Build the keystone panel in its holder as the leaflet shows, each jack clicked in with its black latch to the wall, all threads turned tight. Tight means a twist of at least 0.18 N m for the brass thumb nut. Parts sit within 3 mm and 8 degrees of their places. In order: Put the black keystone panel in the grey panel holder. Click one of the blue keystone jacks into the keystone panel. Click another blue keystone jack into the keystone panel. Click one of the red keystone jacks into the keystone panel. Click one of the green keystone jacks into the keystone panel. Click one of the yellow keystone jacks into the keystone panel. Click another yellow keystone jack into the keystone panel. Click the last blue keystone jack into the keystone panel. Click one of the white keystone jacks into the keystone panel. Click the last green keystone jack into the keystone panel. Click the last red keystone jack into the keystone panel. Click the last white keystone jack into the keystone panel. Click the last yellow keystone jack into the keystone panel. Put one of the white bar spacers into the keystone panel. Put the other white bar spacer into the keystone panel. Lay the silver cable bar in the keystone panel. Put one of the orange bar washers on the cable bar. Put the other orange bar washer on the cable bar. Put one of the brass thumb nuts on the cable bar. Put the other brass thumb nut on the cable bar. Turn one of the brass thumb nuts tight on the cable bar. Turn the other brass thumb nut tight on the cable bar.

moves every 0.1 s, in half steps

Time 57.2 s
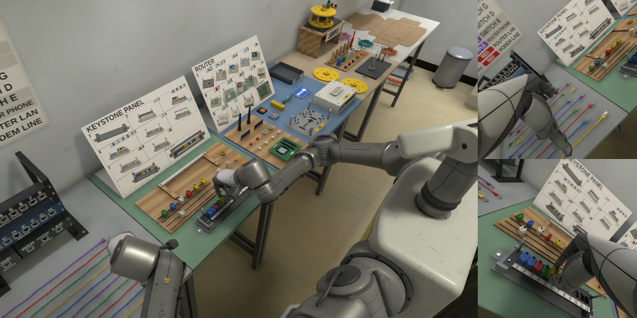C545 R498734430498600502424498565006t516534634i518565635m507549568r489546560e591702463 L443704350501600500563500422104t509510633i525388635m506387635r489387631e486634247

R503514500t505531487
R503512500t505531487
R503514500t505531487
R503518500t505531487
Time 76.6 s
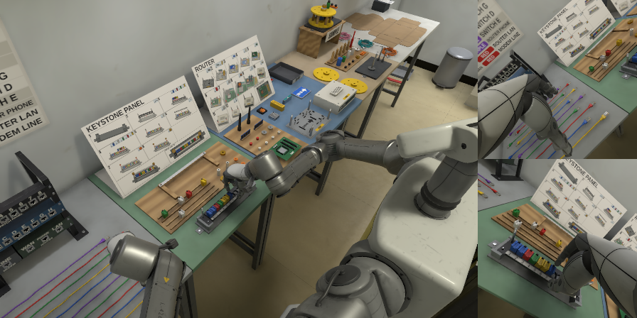C545 R506728433500600500423499563019t515527634i517576637m507547580r489543571e596700468 L443703350500600500563500422104t509510633i525388635m506387635r489387631e486634247

R428474515
R410492518
R403504514e435472472
R403508505e433472466
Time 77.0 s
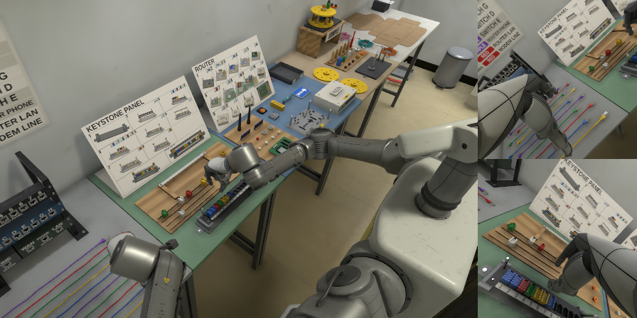C545 R489726437501600500423501563018t515527634i516574636m507547580r489543571e584694464 L443704350501600500563500422104t509510633i525388635m506387635r489387631e486634247

R404512497501498501500
R406518490
R410518486
R420518488
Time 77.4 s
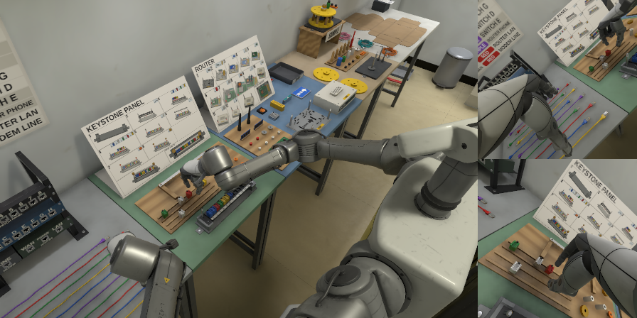C545 R468729435502600500422501563018t515527634i516574636m507547580r489543571e570690454 L443703350500600500563500422104t509510633i525388635m506387635r489387631e486634247

R441524491
R463530495
R483526499
R496520498
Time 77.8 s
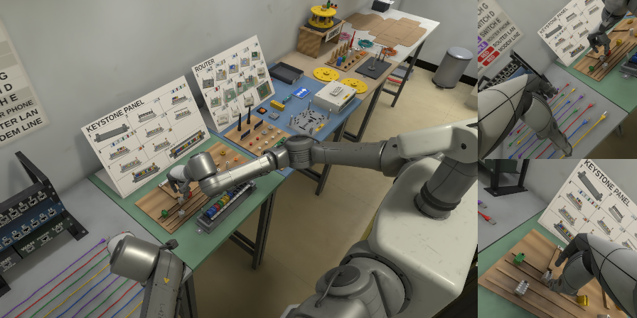C545 R459735434501600500422501563018t515527634i516574636m507547580r489543571e564689446 L443704350501600500563500422104t509510633i525388635m506387635r489387631e486634247

hold
hold
hold
R506514500t501504500i500496500
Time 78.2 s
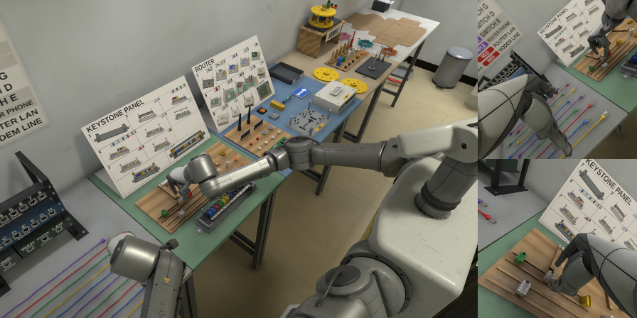C545 R458736434501600501422500563018t515527634i516574636m507547580r489543571e564690446 L443703350501600500563500422104t509510633i525388635m506387635r489387631e486634247

R507528502t501506500i500494500
R506530500i500494500
R504522499t501505500i501494500e499504496
Rt501504500i501494500
